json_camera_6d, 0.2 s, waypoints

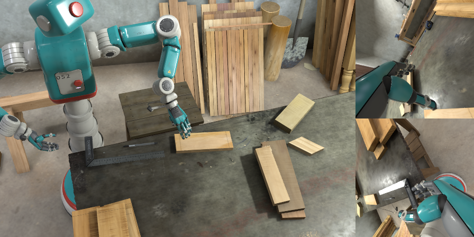R -441 84 1304, 97 -10 23, -2 87 49, 42, tips 10 5 82, 14 57 83, 3 57 83, -8 57 81, -18 58 72. L 3 41 1265, 16 69 70, -49 -57 67, 63, tips 10 8 81, 14 -69 82, 3 -70 83, -8 -70 80, -19 -69 68. Camera 1213, 5 -63 -78
{"right": {"position": [-0.441, 0.084, 1.304], "rotation": [0.250, 0.479, -0.842, -0.021, 0.872, 0.490], "gripper": 0.042, "thumb": [0.010, 0.005, 0.082], "index": [0.014, 0.057, 0.083], "middle": [0.003, 0.057, 0.083], "ring": [-0.008, 0.057, 0.081], "little": [-0.018, 0.058, 0.072]}, "left": {"position": [0.003, 0.041, 1.265], "rotation": [-0.860, 0.447, -0.247, -0.486, -0.566, 0.666], "gripper": 0.063, "thumb": [0.010, 0.008, 0.081], "index": [0.014, -0.069, 0.082], "middle": [0.003, -0.070, 0.083], "ring": [-0.008, -0.070, 0.080], "little": [-0.019, -0.069, 0.068]}}

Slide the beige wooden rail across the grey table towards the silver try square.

{"right": {"position": [-0.442, 0.082, 1.341], "rotation": [0.146, 0.640, -0.755, -0.143, 0.769, 0.624], "gripper": 0.043, "thumb": [0.010, 0.004, 0.082], "index": [0.014, 0.057, 0.083], "middle": [0.003, 0.057, 0.083], "ring": [-0.008, 0.057, 0.081], "little": [-0.019, 0.058, 0.072]}, "left": {"position": [0.017, 0.050, 1.314], "rotation": [-0.891, 0.455, -0.012, -0.341, -0.649, 0.680], "gripper": 0.063, "thumb": [0.010, 0.008, 0.081], "index": [0.014, -0.069, 0.082], "middle": [0.003, -0.070, 0.083], "ring": [-0.008, -0.070, 0.080], "little": [-0.019, -0.069, 0.068]}}
